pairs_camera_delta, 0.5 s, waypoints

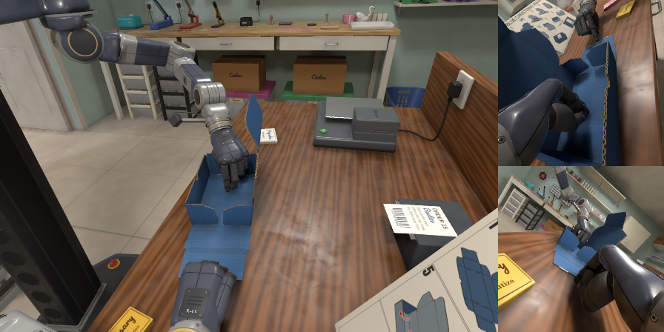R -71 206 496, 10 32 94, 6 -95 32, 0, tips 21 44 80, 18 48 125, 6 44 74, -10 40 66, -22 39 60. L -51 49 726, 10 91 41, -38 -35 86, 0, tips 14 -46 122, 21 -50 125, 6 -48 124, -10 -43 56, -22 -42 51. Base. Camera 448, -4 -84 -54

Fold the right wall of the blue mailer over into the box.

R: position x=+2 y=-4 z=+16 rotation rx=+0.0 ry=+0.0 rz=+0.1 thumb thumb_x=+0 thumb_y=+0 thumb_z=+0 index index_x=+0 index_y=+0 index_z=+0 middle middle_x=+0 middle_y=+0 middle_z=+0 ring ring_x=+0 ring_y=+0 ring_z=+0 little little_x=+0 little_y=+0 little_z=+0 | L: position x=+0 y=+12 z=+8 rotation rx=+0.9 ry=-0.2 rz=+0.3 thumb thumb_x=+5 thumb_y=-24 thumb_z=-13 index index_x=-2 index_y=+15 index_z=-7 middle middle_x=-1 middle_y=+12 middle_z=-8 ring ring_x=+0 ring_y=+0 ring_z=+0 little little_x=+0 little_y=+0 little_z=+0 | base forward=+0 left=+0 turn_left=+0.0
